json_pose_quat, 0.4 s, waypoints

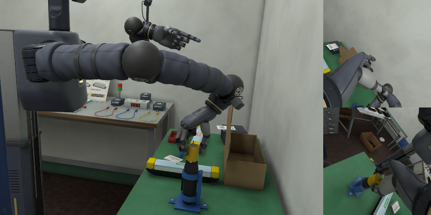R 513 -259 187, 0 1 -100, -99 -11 0, 29, tips 16 24 124, 24 68 125, 6 68 125, -10 42 57, -22 41 51. L 503 -9 517, 56 -81 -14, -80 -58 17, 72, tips 15 12 123, 16 -105 124, 6 -43 75, -10 -40 66, -21 -39 60. Base. Camera 373 -1054 516, 5 97 -24, 100 -4 5
{"right": {"position": [0.513, -0.259, 0.187], "rotation": [0.005, -0.746, 0.666, 0.005], "gripper": 0.029, "thumb": [0.016, 0.024, 0.124], "index": [0.024, 0.068, 0.125], "middle": [0.006, 0.068, 0.125], "ring": [-0.010, 0.042, 0.057], "little": [-0.022, 0.041, 0.051]}, "left": {"position": [0.503, -0.009, 0.517], "rotation": [0.354, 0.695, -0.291, 0.554], "gripper": 0.072, "thumb": [0.015, 0.012, 0.123], "index": [0.016, -0.105, 0.124], "middle": [0.006, -0.043, 0.075], "ring": [-0.010, -0.040, 0.066], "little": [-0.021, -0.039, 0.060]}, "base": [0.000, 0.000, 0.000]}

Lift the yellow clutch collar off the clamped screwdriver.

{"right": {"position": [0.513, -0.260, 0.187], "rotation": [0.002, -0.960, 0.281, 0.000], "gripper": 0.015, "thumb": [0.017, 0.049, 0.117], "index": [0.022, 0.055, 0.122], "middle": [0.006, 0.057, 0.121], "ring": [-0.011, 0.043, 0.056], "little": [-0.022, 0.042, 0.051]}, "left": {"position": [0.502, -0.009, 0.517], "gripper": 0.071, "index": [0.015, -0.106, 0.124], "little": [-0.021, -0.038, 0.060]}, "base": [0.000, 0.000, -0.001]}
